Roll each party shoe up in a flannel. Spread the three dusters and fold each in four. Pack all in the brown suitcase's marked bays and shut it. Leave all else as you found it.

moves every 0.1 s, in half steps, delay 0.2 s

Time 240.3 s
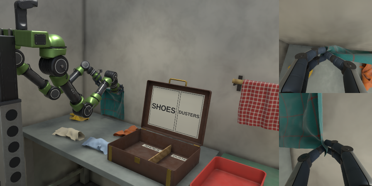C513 R468613735535535587513406533000t500496646i512505647m488505647e413623630 L426613766535579549581500442000t500505643i512492645m488496644e340614696

R486554479492500504500 L485556481491500505500
R483550477492500504500 L483552477491500505500
R481546473493500502500 L481548473492500507500
R478544470492500501500 L478546470492500507500
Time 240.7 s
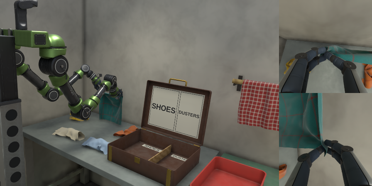C513 R467622732534540585515408537000t500496646i512505647m488505647e410626627 L424622763532583545581500442000t500505643i512492645m488496644e338617693

R476544466490500503500 L476546466489500507500
R473544464490500503500 L473546464489500507500
R471544460492500504500 L472544461489500507500
R469542458492500504500 L469544458489500507500
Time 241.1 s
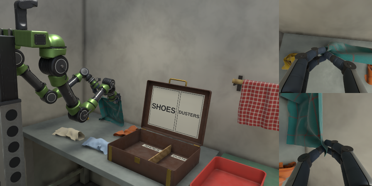C513 R463631727533544583516410541000t500496646i512505647m488505647e407629622 L420631758529587541581500442000t500505643i512492645m488496644e335621690

R469542456492500504500 L467544457489500507500
R467542454490500503500 L467542454489500507500
R465542453490500503500 L465542453491500508500
R465540453489500504500 L465542453489500507500
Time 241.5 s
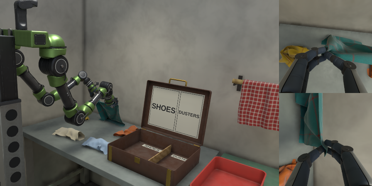C513 R458638720532549581518413546000t500496646i512505647m488505647e403633616 L415639751525590535581500442000t500505643i512492645m488496644e331625686

R465540453491500505500 L465542453489500507500
R467540454492500504500 L465542453489500507500
R466542456492500504500 L467542454489500507500
R466542456490500503500 L467542457489500507500
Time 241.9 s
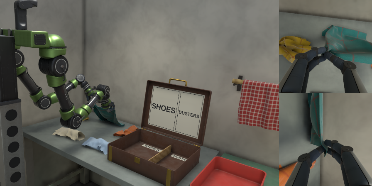C513 R452646712531555578520416551000t500496646i512505647m488505647e399636610 L409647743521593530581500442000t500505643i512492645m488496644e327629681

R467540457490500503500 L467542457489500507500
R469538456490500503500 L467542457491500508500
R470538457492500504500 L470540457491500508500
R469538456492500504500 L470540457491500508500
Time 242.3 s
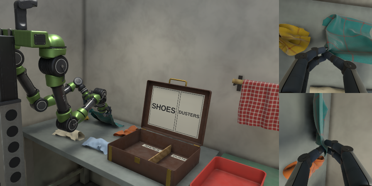C513 R447654705530559575522419555000t500496646i512505647m488505647e394638603 L404654735517596524581500442000t500505643i512492645m488496644e322632676

R469536458492498504500 L470538457489500507500
R469536458492498504500 L467538457489500507500
R469536458490500503500 L469536458491500505500
R469534458490500503500 L471536460491500505500
